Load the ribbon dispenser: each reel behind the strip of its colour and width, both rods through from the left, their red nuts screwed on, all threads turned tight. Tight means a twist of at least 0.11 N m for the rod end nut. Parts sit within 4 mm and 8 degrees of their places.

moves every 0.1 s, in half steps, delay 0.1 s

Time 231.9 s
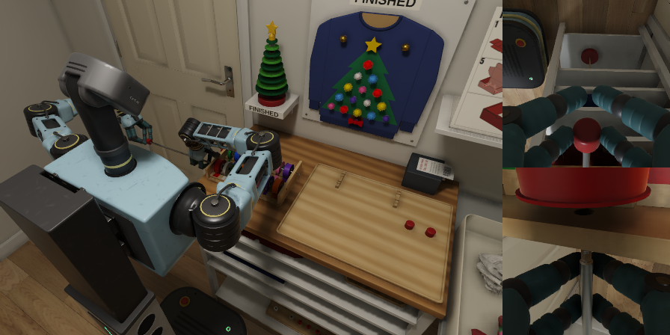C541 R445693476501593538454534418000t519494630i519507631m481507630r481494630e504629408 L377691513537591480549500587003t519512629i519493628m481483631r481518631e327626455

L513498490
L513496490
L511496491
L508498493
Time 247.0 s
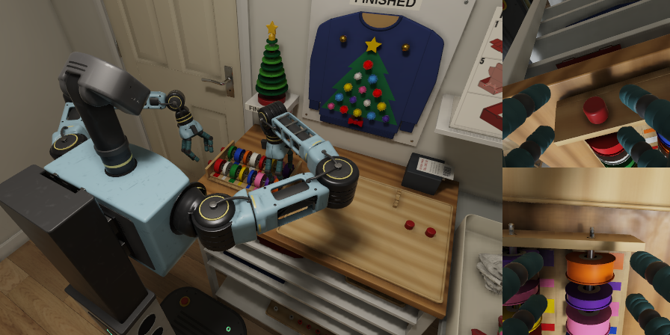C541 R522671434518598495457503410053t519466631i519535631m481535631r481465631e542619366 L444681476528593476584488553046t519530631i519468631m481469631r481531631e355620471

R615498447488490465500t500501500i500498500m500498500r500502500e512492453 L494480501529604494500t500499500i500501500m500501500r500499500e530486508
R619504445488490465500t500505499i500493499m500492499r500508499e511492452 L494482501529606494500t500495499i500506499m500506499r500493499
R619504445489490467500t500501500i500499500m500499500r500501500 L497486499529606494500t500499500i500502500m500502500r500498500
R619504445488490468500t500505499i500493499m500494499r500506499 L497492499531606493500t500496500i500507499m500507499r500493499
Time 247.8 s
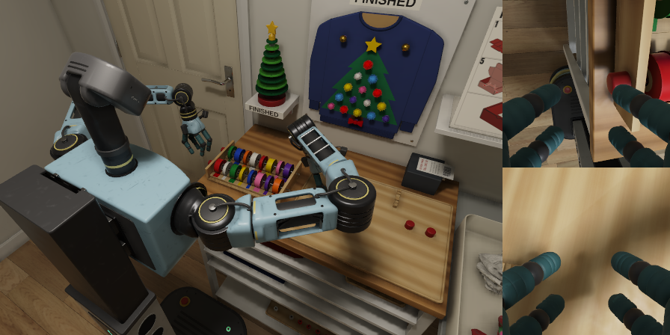C541 R561672417551585487468505405034t519475631i519525631m481524630r481476630e545619350 L443677476514598485578480441037t519527631i519473631m481474631r481526631e360618472

R617504446489490467500t500499500i500501501m500502501r500498501 L502504496524604470500e481510495
R619506445488490468500 L504506495524604470500
R619510445489490467500 L506508494523604468500
R615516447489490467500e497510464 L506512494521602469500
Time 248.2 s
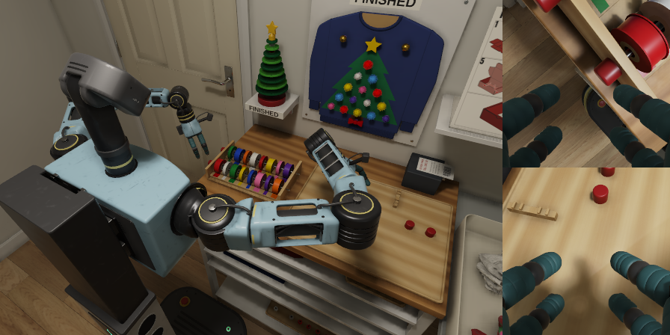C541 R581672409566573485474504403035t519474631i519526631m481526631r481474631e545621342 L444678476523597488526482405038t519527631i519473631m481473631r481527631e356620471

R606524451489490467500e498510473 L506512494522598471500
R599532455489490469500 L506512494520590474500
R593542456490490471500 L505510497517574478500
R586544460491490473500 L503506498511554484500
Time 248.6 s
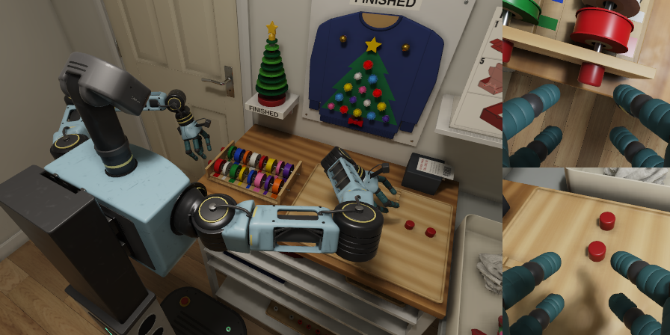C541 R600676401579559485479502402035t519474631i519526631m481526631r481474631e545623336 L446680475530594484469494405038t519527631i519473631m481473631r481527631e354623471

R573540463493492476500 L501502497506532490500
R555532472494494482500
R532518483
R513510490497496495500 L497500499
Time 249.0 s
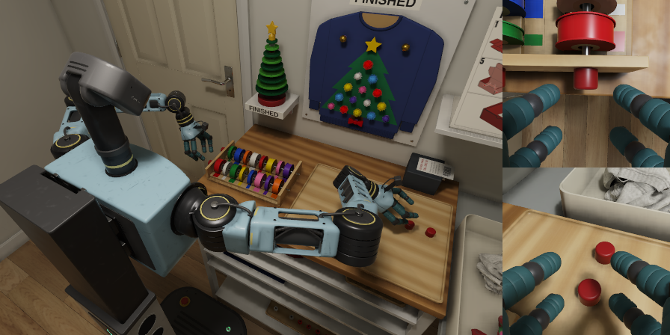C541 R612682395586549485483500401035t519474631i519526631m481526631r481474631e545626335 L446681474532593481452499412038t519527631i519473631m481473631r481527631e353625471

R502502496
hold
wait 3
L497500499
hold
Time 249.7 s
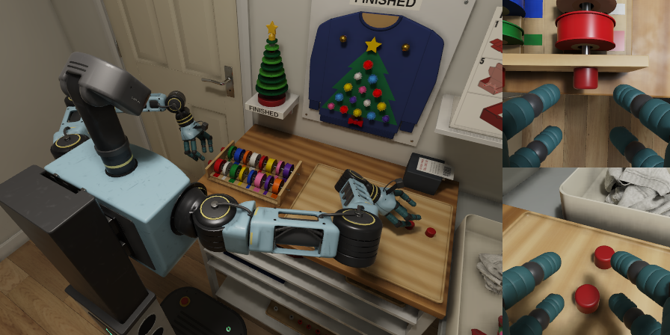C541 R613683395587547486485499401035t519474631i519526631m481526631r481474631e545626335 L446681474532593481452499412038t519527631i519473631m481473631r481527631e353625471

hold
R510510497 L499516498
R520524495 L501532497
R525532495 L504542495
R521532497502500499500t500506500i500493500m500494500r500506500 L508540493
R516528495t500502500i500497499m500498499r500502499 L509534492502500499500
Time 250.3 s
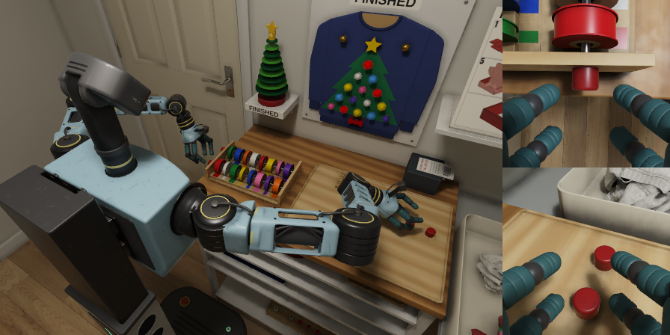C541 R616687394587547486485499401035t519474631i519526631m481526631r481474631e545627337 L447685474532593481452499413038t519527631i519473631m481473631r481527631e354627471

R511524496t500504499i500492498m500492498r500508498 L509528492500500500500t500496500i500504500m500504500r500496500
R505516497t500505500i500494500m500495500r500505500 L506518494493500504500t500497499i500505499m500505499r500495499
Rt500504501i500496501r500503501 L503510498483500510500t500497500i500503500m500503500r500497500
Rt500503501i500497501m500502501r500498501 L501504502471500517500t500498500i500504499m500504499r500496499
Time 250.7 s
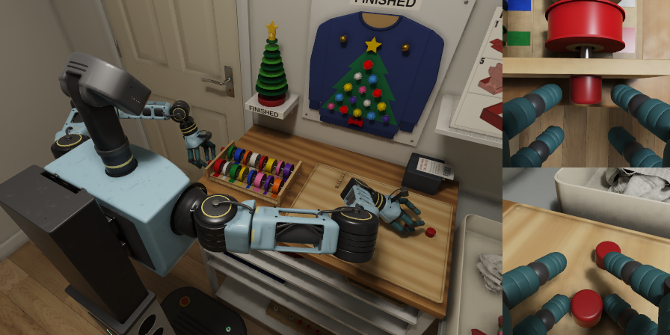C541 R619691394587547486485500401023t519479630i519519630m481520630r481480630e545629339 L448691473532593480452498413033t519525631i519476631m481475631r481525631e356628471

Rt500504500i500497500 L501502502461500521500t500499501i500500501m500500501r500500501
Rt500503498i500495498m500495498r500506498 L501500502454500525500t500498499i500504499m500504499r500496499e564510510
R497496499t500506498i500490497m500488497r500512497 L501500502451500527500t500500501i500499501m500499501r500501501
R497480499 L500498500451500527500
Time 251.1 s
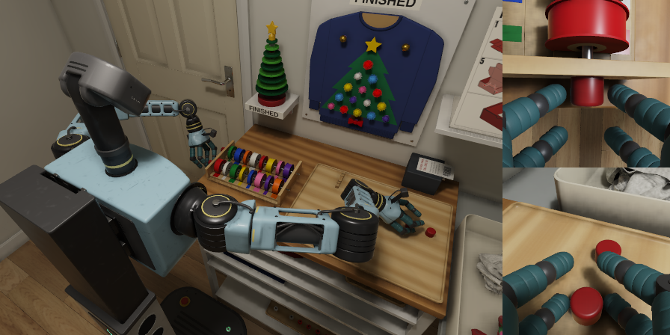C541 R619692394587547486485500401013t519485630i519514630m481520631r481481631e545628339 L449691473519589458454471416028t519522630i519479631m481478630r481522630e367631473

R497464499501500502500i500494498 L500500500451500527500t500501501
R497448499504504511500 L500500500451500527500i500499500m500499500r500501500
R496440500507508524500 L498500501453500526500
R488440503514512538500 L500500500459500522500
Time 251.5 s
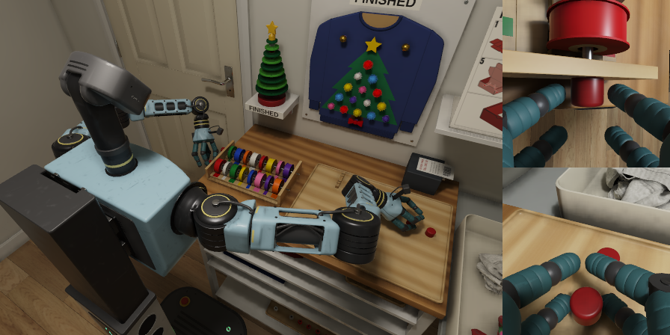C541 R619687394586549486484500401002t519488629i519507628m481518631r481481631e545627337 L449691473507577437460444427030t519523632i519477631m481477631r481523631e377634474

R473442509518514550500 L500500500468500517500
R452456517519514556500 L497500499481500511500
R434470523520514560500 L496500498491500505500
R421484528520516560500 L496500498
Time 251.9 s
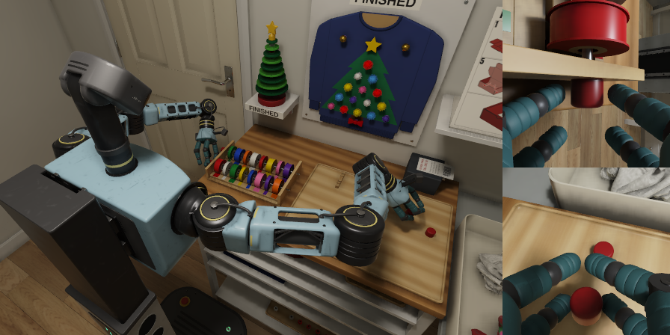C541 R615679395570570486476504403002t519488629i519507628m481518631r481481631e545623335 L449691473500563422467426441030t519523632i519477631m481477631r481523631e389638471

R416490531521516562500
R412496532521516562500
R412498532521518562500e501490521
R412498532521518562500e502490522
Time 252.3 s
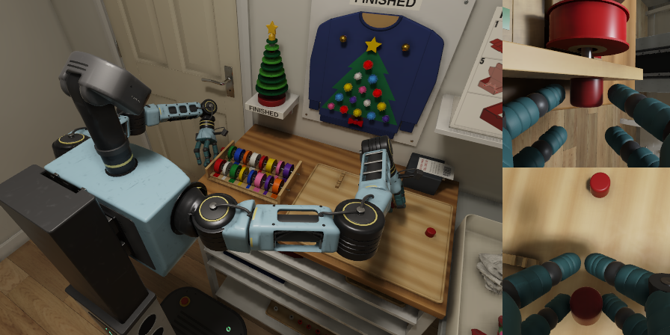C541 R601677400540591491466505406002t519489629i519507628m481518631r481481631e545622336 L449691473499562421468425442030t519523632i519477631m481477631r481523631e390638471

R413498531520518560500
R417500529519516559500
R420502527517512553500
R420508527516508542500
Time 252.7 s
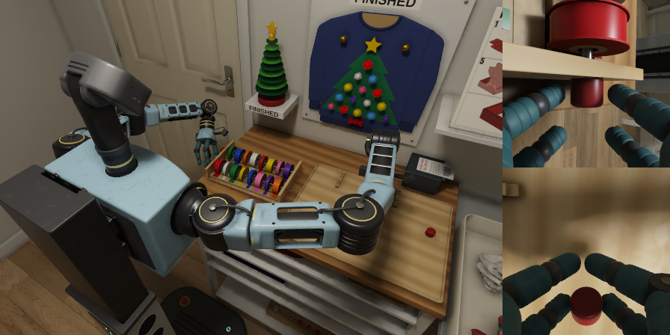C541 R586677406506600500455503411002t519489629i519507628m481518631r481481631e545621339 L449691473499562421468425442030t519523632i519477631m481477631r481523631e389638471

R421510524514506531500
R419514525511502526500
R419516525512502523500
R419518525512500523500
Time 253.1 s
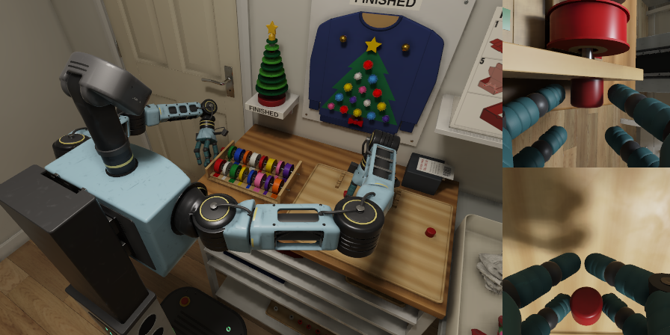C541 R571679411483598510452500412002t519488629i519507628m481518631r481481631e545622337 L449691473499562421468425442030t519523632i519477631m481477631r481523631e389638471

R421518524511500522500
R419518525511500522500
R419518525511500522500 Lt500494500i500505500m500505500r500495500
R419518525512500523500
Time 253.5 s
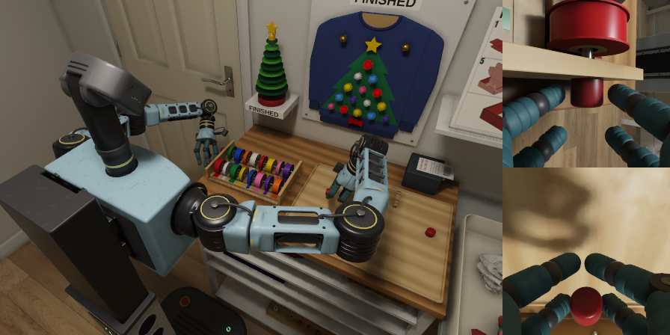C541 R560682415473595515452500412002t519488629i519507628m481518631r481481631e545624336 L449691473499562421468425442030t519523632i519477631m481477631r481523631e389638471

R424520525511502522500 Lt500494499i500505500m500505500r500495500
R433528521510502517500 Lt500499499i500505500m500505500r500495500
R447534517507502512500 Li500501500m500505500r500495500
R463538513504500507500 Lm500505500r500495500
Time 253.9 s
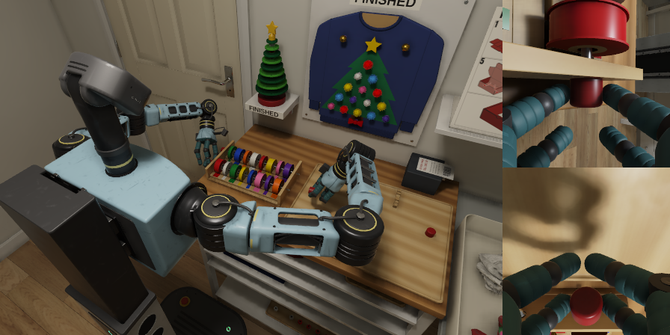C541 R547685420462590521452500412002t519488629i519507628m481518631r481481631e545626336 L449691473499562421468425442021t519518631i519481631m481482631r481518631e389638471

R475538508 Lm500505500r500495500
R486528504501500502500 Lm500505500r500495500
Lm500505500r500495500
Lt499500500m500505500r500495500
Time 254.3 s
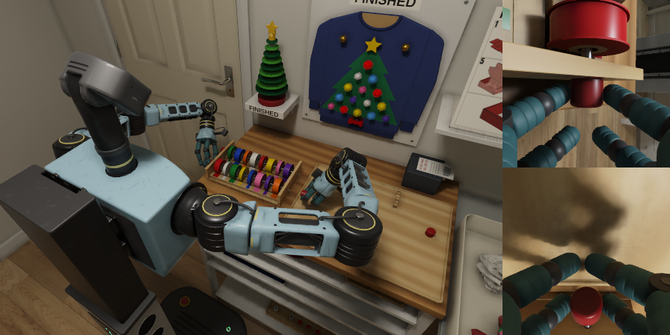C541 R542691422459588522452500412002t519489629i519507628m481518631r481481631e545627337 L449691473499562421468425442022t519519631i519481632m481488631r481512631e389638471

Lm500505500r500495500
Lm500505500r500495500
Lt500497499i500506498m500503498r500497498
Lt501494498i500511497m500507496r500493496
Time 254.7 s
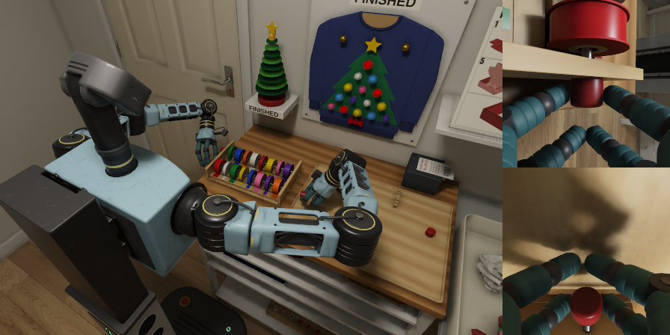C541 R542692422459588523452500412002t519489629i519507628m481518631r481481631e545628337 L449691473499562421468425442022t518519631i519481631m481493632r481507632e389638471

Lm500507496r500493496
R496496500 Lt500494499i500510497m500507497r500493497
Lm500507497r500493497
hold
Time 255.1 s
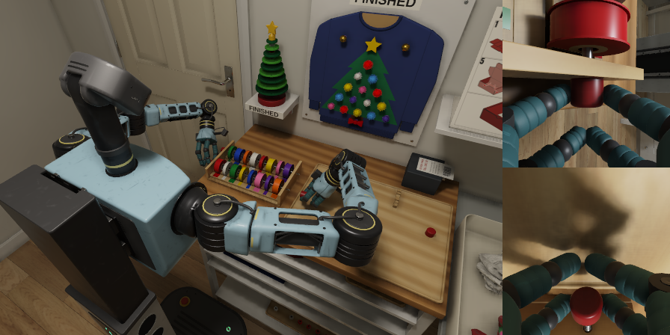C541 R542692422459588523452500412002t519488629i519507628m481518631r481481631e545628337 L449691473499562421468425442019t518518631i519483631m481494630r481506630e389638471

hold
hold
R494498501e501494506
R490498503
R486498504
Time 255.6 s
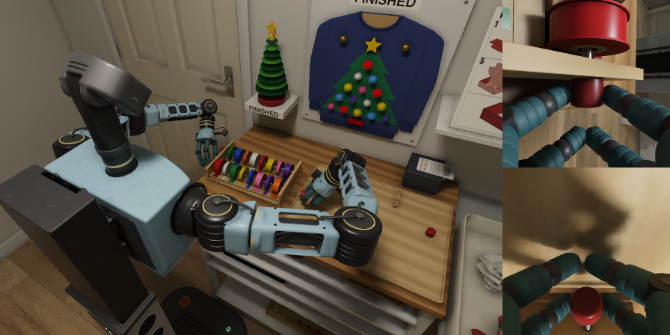C541 R541692422459588523452500412002t519489629i519507628m481518631r481481631e545627337 L449691473499562421468425442019t518518631i519483631m481494630r481506630e389638471

R484498505
R484498505
R484498505
R484498505
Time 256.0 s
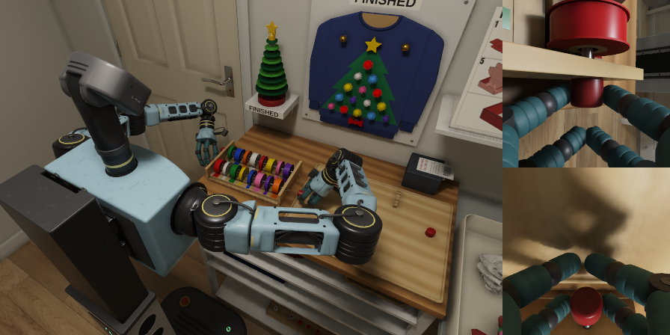C541 R539692423459588523452500412002t519489629i519507628m481518631r481481631e545627337 L449691473499562421468425442019t518518631i519483631m481494630r481506630e389638471

R484498505
R485498506
R485498506
R485498506
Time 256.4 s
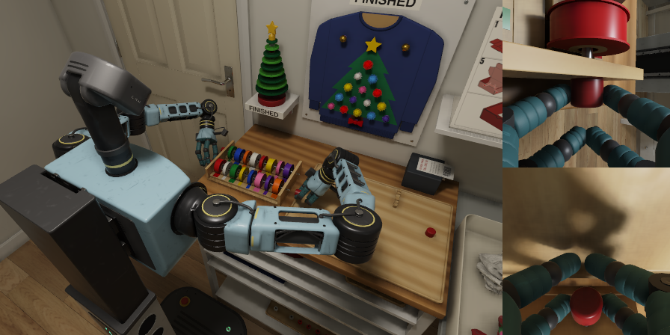C541 R537692424459588523452500412002t519489629i519507628m481518631r481481631e545627338 L449691473499562421468425442019t518518631i519483631m481494630r481506630e389638471

R485500506
R485500506
R484498505
R484498505
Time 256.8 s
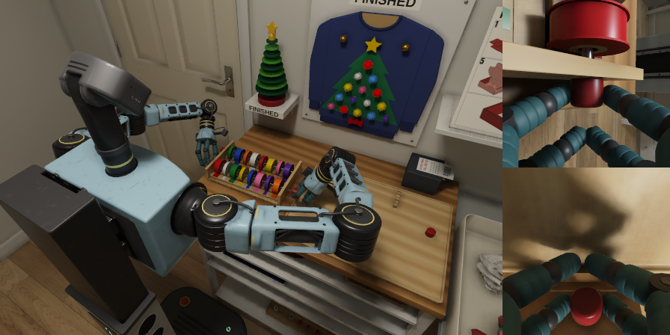C541 R535692426459588523452500412002t519489629i519507628m481518631r481481631e545627339 L449691473499562421468425442019t518518631i519483631m481494630r481506630e389638471

R487498505
R489498504
R489498504
R490498503
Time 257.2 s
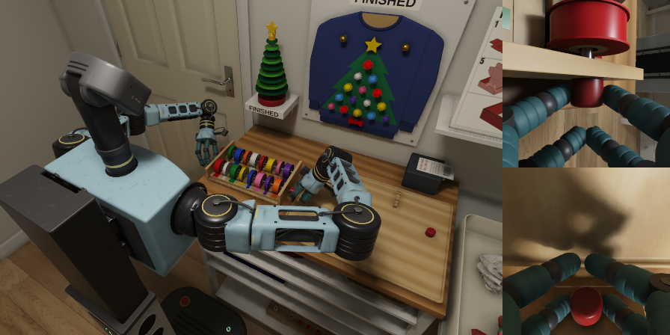C541 R533692426459588523452500412002t519488629i519507628m481518631r481481631e545627339 L449691473499562421468425442019t518518631i519483631m481494630r481506630e389638471

R490498503
R490498503
R490498503
R490498503
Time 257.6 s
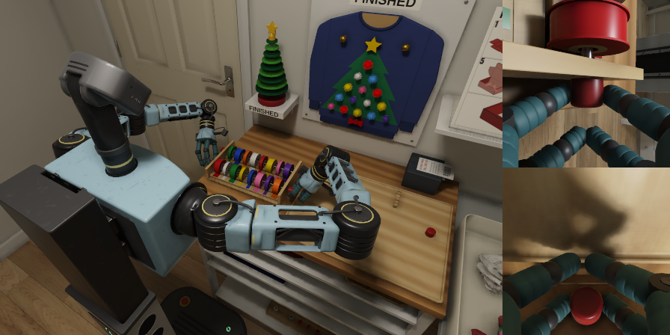C541 R532692427459588523452500412002t519489629i519507628m481518631r481482631e545627340 L449691473499562421468425442019t518518631i519483631m481494630r481506630e389638471

R490498503
R491498501
R489498502
R497498499 Lt501494498i499509497
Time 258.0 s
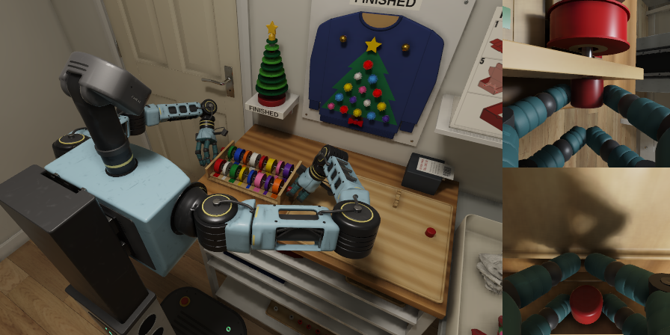C541 R531692428459588523452500412002t519489629i519507628m481518631r481482631e545627340 L449691473499562421468425442019t518518631i519483631m481494630r481506630e389638471

Li499509497
Li499509497
Li499509497
Li499509497
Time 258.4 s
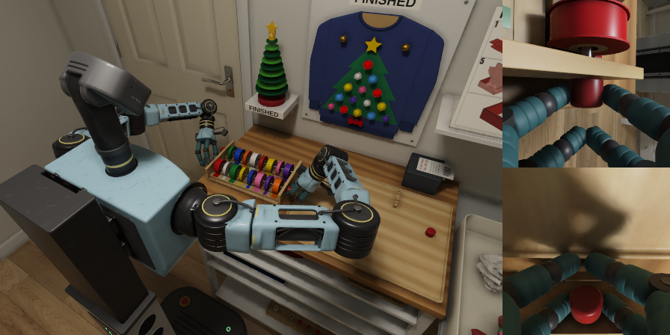C541 R531692428459588523452500412002t519489629i519507628m481518631r481482631e545627340 L449691473499562421468425442019t519518631i519482631m481494630r481506630e389638471

Li499509497
Li499509497
L496498498507500496500i499509497
L496498498517500490500i499509497
L496498498535500481500i499509497
L495496496551500472500
L495496496561500466500
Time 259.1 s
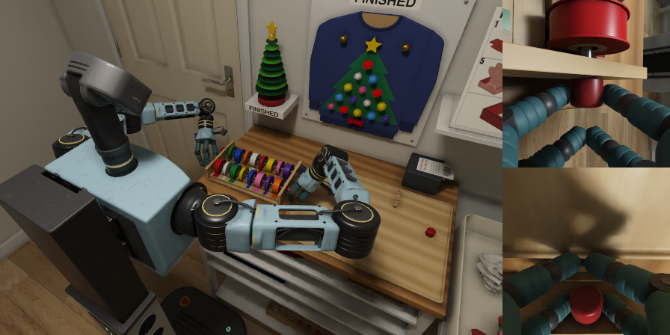C541 R531692428459588523452500412002t519489629i519507628m481518631r481482631e545627340 L448691473503571430463436433019t519518631i519483631m481494630r481506630e380635473

L494496494566500463500
L495496496566500463500
L496498493568500462500
L496498493568500462500
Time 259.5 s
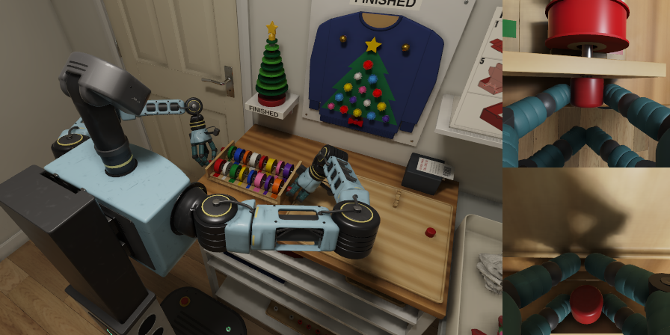C541 R531692428459588523452500412002t519489629i519507628m481518631r481482631e545627341 L448691473518589457454469417019t519518631i519483631m481494630r481506630e366631473

L496498493567500460500
L496500493565500461500
L496500493566502463500
L496500493566502463500
